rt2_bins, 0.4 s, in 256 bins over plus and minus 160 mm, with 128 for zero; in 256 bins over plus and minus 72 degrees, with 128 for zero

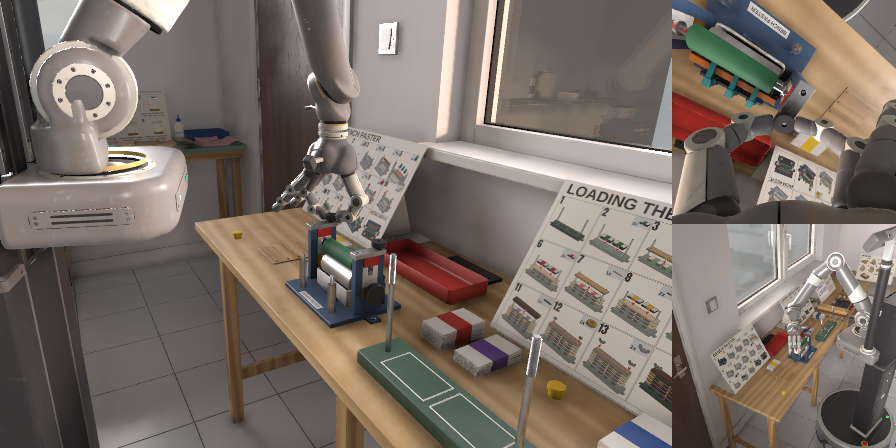R 447 241 140, 0 0 -100, -72 70 0, 22, tips 0 -24 158, 30 125 157, 0 22 161, -30 122 159. Base. Camera 236 -723 463, 21 92 -32, 98 -22 2

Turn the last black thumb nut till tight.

0 128 128 128 128 128 125 244 128 132 125 128 122 134 128 117 123 128 118 136 128 128 128
